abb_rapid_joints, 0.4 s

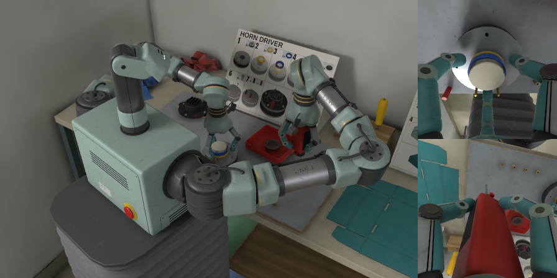R joints 90 38 -72 111 -133 136 123, 449 -171 1053, -1 0 -100, 17 99 0, 41, tips 0 -28 144, 26 13 145, -25 13 145. L joints 82 35 -96 118 -132 101 2, 419 131 878, 0 0 -100, 64 -77 0, 71, tips 0 44 147, 38 -22 147, -38 -21 147. Torso joints 372. Base. Camera -456 -784 1986, 51 57 -64, 71 -70 -5
T_ROB_R: MoveAbsJ [90.4,38.0,-72.1,111.3,-133.5,135.8,123.5], vmax, fine, tool0;
T_ROB_R: g_MoveTo 41.1;
T_ROB_R: Set_thumb [0.0,-28.0,144.3];
T_ROB_R: Set_index [25.9,13.1,144.7];
T_ROB_R: Set_middle [-25.5,13.1,144.8];
T_ROB_L: MoveAbsJ [82.4,35.1,-95.9,118.0,-132.2,101.0,2.1], vmax, fine, tool0;
T_ROB_L: g_MoveTo 70.9;
T_ROB_L: Set_thumb [0.0,43.6,146.6];
T_ROB_L: Set_index [37.7,-21.8,146.7];
T_ROB_L: Set_middle [-37.7,-21.2,146.7];
Set_torso [372.2];
Set_base [0.0,0.0,0.0];

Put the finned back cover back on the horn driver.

T_ROB_R: MoveAbsJ [90.5,38.0,-72.0,111.3,-133.4,135.9,123.5], vmax, fine, tool0;
T_ROB_R: g_MoveTo 26.1;
T_ROB_R: Set_thumb [0.0,-3.9,133.1];
T_ROB_R: Set_index [-7.5,-5.0,123.8];
T_ROB_R: Set_middle [8.5,-3.9,124.7];
T_ROB_L: MoveAbsJ [85.4,36.5,-94.7,118.7,-129.5,102.8,0.2], vmax, fine, tool0;
T_ROB_L: g_MoveTo 82.6;
T_ROB_L: Set_thumb [0.0,49.7,146.7];
T_ROB_L: Set_index [43.8,-24.8,146.8];
T_ROB_L: Set_middle [-43.8,-25.5,146.5];
